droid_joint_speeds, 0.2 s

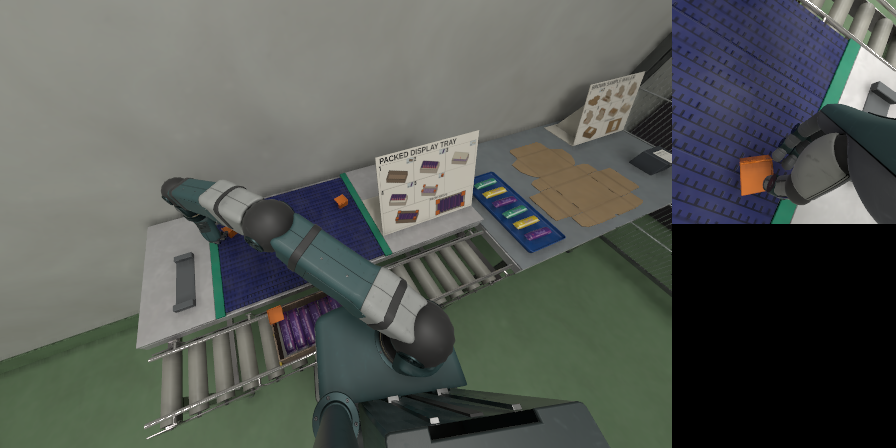R joints -53 65 47 68 -127, 497 515 928, 60 0 -80, -80 0 -60, 18, tips 15 30 124, 21 63 125, 4 63 125. Torso joints 668. Base. Head -7 56. Camera 11 165 1607, 56 -7 -83, -12 -99 0

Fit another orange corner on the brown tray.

[0.00, 0.18, -0.04, -0.14, 0.00, 0.81, 0.000, 0.000, 0.000, 0.000, 0.000, 0.000, 0.000, 0.000, 0.000, 0.001, 0.000, 0.000, 0.00, 0.00, 0.00]
